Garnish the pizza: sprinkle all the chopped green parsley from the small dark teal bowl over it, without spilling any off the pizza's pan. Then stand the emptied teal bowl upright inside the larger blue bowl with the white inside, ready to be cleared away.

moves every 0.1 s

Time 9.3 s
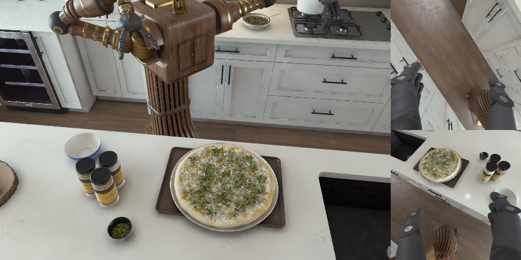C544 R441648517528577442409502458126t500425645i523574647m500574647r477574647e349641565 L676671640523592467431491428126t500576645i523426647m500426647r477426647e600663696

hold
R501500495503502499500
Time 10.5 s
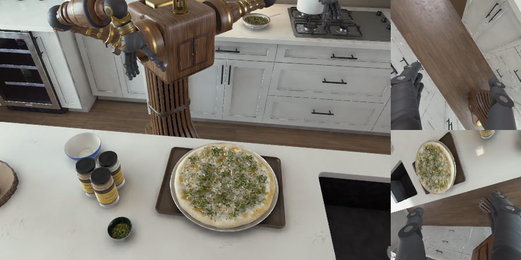C544 R454650481538590481421543544126t500425645i523574647m500574647r477574647e363624538 L676671640523592467431491428126t500576645i523426647m500426647r477426647e600663696

R509503462519525484500
R508503463519525484500
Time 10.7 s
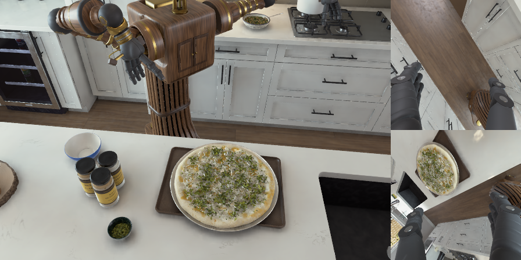C544 R457651472546588487437543564126t500425645i523574647m500574647r477574647e366625533 L676671640523592467431491428126t500576645i523426647m500426647r477426647e600663696

R508503464519525483500
R507504464519525483500
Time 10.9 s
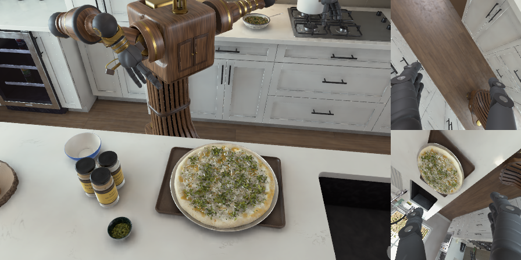C544 R459651464555583490456538581126t500425645i523574647m500574647r477574647e367627528 L676671640523592467431491428126t500576645i523426647m500426647r477426647e600663696

R506505464520524482500
R506505464520523481500
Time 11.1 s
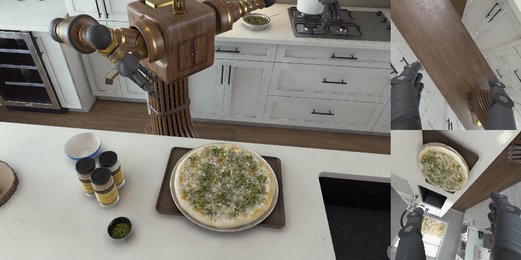C544 R460652456564576493477528593126t500425645i523574647m500574647r477574647e368630523 L676671640523592467431491428126t500576645i523426647m500426647r477426647e600663696

R506505464520522481500
R505506464520521481500
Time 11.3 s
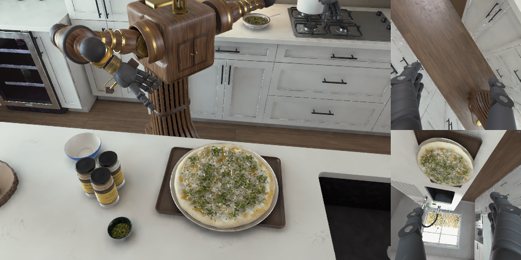C544 R462654448573568493496514599126t500425645i523574647m500574647r477574647e369634520 L676671639523592467431491428126t500576645i523426647m500426647r477426647e600663696

R504507465520521480500
R504507465520521479500
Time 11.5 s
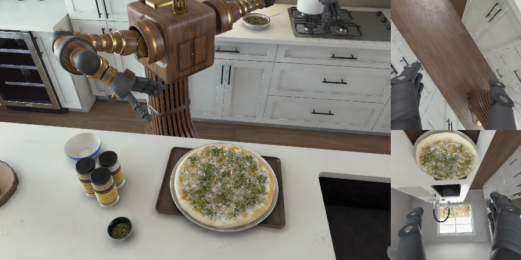C544 R463655440582557491513497599126t500425645i523574647m500574647r477574647e369639516 L676671640522592467431491428126t500576645i523426647m500426647r477426647e600663696

R504508465520520478500
R503509466520519477500
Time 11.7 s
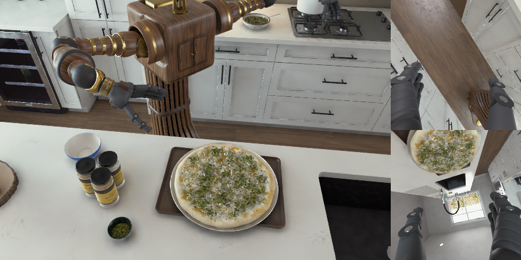C544 R464657432588545486526478594126t500425645i523574647m500574647r477574647e369644513 L676671640523592467431491428126t500576645i523426647m500426647r477426647e600663696

R503509467519518476500
R502509467518518475500
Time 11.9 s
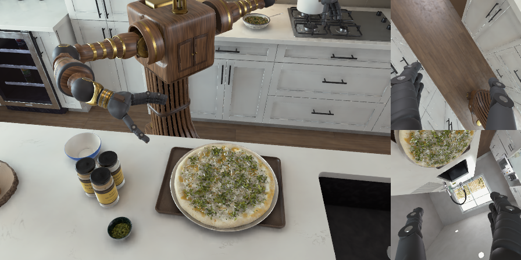C544 R465658425593530479533459585126t500425645i523574647m500574647r477574647e369652511 L676671640523592467431491428126t500576645i523426647m500426647r477426647e600663696

R501510468518518475500
R501510469518517474500
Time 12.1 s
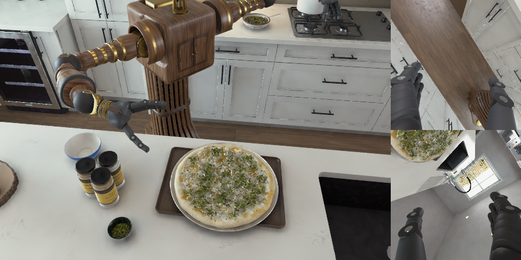C544 R465660419594520472534445576126t500425645i523574647m500574647r477574647e369661509 L676671640523592467431491428126t500576645i523426647m500426647r477426647e600663696

R500510470518517474500e502534496
R499511471517518474500e502525498
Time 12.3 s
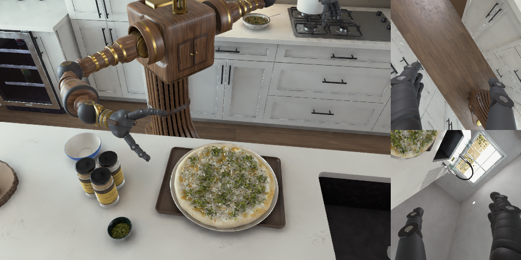C544 R465663411591502459528424559126t500425645i523574647m500574647r477574647e369669508 L676671639523592467431491428126t500576645i523426647m500426647r477426647e600663696

R497512472517518474500
R495512474517519474500
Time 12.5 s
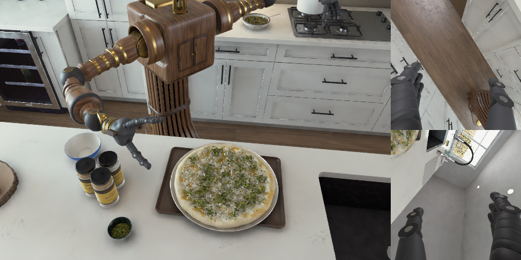C544 R465665406586494450522415548126t500425645i523574647m500574647r477574647e370676508 L676671640523592467431491428126t500576645i523426647m500426647r477426647e600663696

R495512475517519474500
R494513478516518476500
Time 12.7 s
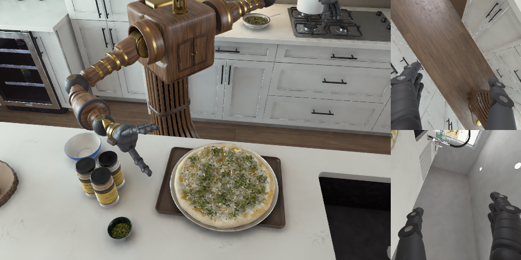C544 R463668399573484433506405529126t500425645i523574647m500574647r477574647e372685508 L676671640523592467431491428126t500576645i523426647m500426647r477426647e600663696

R494512481515516479500
R493512484514516480500
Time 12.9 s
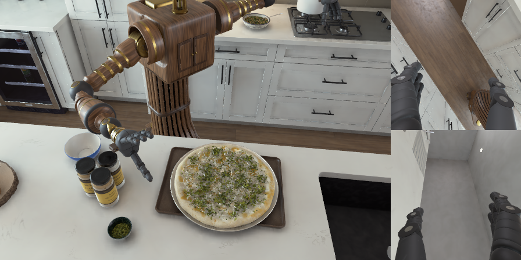C544 R461671394562483423494402517126t500425645i523574647m500574647r477574647e374693508 L676671639523592467431491428126t500576645i523426647m500426647r477426647e600663696

R491512485516518479500
R489513484517519477500
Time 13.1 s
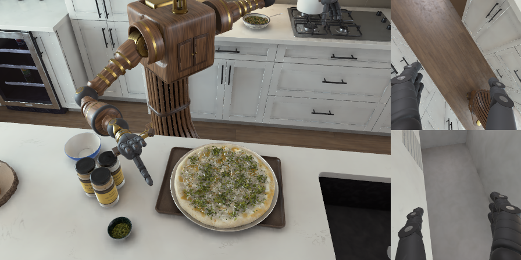C544 R458674391547484413479402506126t500425645i523574647m500574647r477574647e378700507 L676671640523592467431491428126t500576645i523426647m500426647r477426647e600663696

R489516485518519476500
R489517487519519475500
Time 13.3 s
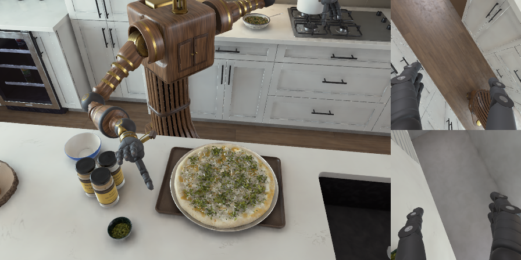C544 R456678387532490406461408496126t500425645i523574647m500574647r477574647e384707506 L676671640523592467431491428126t500576645i523426647m500426647r477426647e600663696

R488516488519520476500
R488516489518520476500
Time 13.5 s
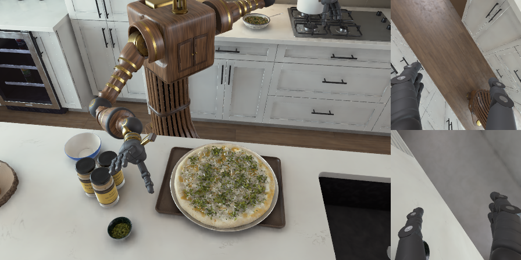C544 R453682384517500401444418490126t500425645i523574647m500574647r477574647e391713505 L676671640523592467431491428126t500576645i523426647m500426647r477426647e600663696

R488516490517520476500
R488516490517520476500
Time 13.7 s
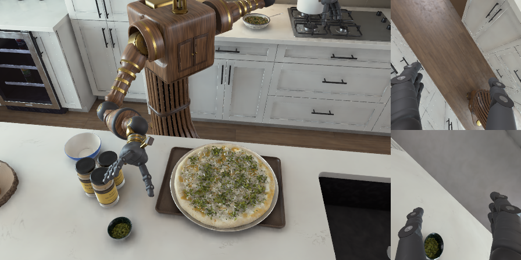C544 R451685382506509401432427489126t500425645i523574647m500574647r477574647e400716502 L676671640523592467431491428126t500576645i523426647m500426647r477426647e600662696

R489515491516521475500
R489515491515522475500
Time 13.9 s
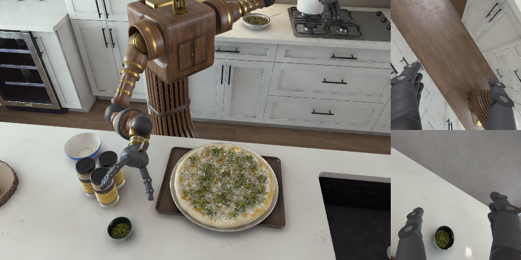C544 R447690380491525404415448494126t500425645i523574647m500574647r477574647e409718499 L676671640523592467431491428126t500576645i523426647m500426647r477426647e600662696

R489515491514523476500
R489514492512525477500
